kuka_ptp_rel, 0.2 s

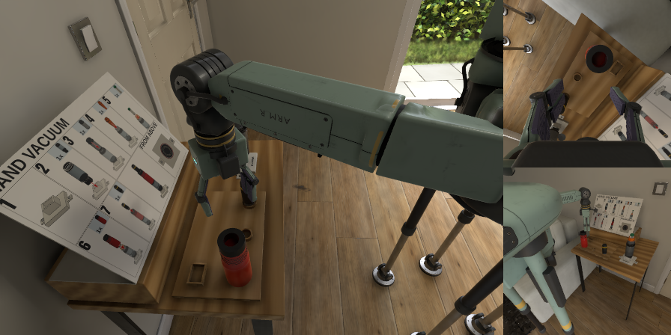R joints -48 109 87 95 71 91 26, 746 -12 216, 0 0 -100, 96 29 0, 78. Torso joints 607. Base. Camera 742 353 618, -10 -74 -67, -98 20 -8

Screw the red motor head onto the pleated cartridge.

PTP_REL {A1 -2.56, A2 -0.97, A3 1.29, A4 -0.84, A5 1.02, A6 -0.89, A7 -0.91}
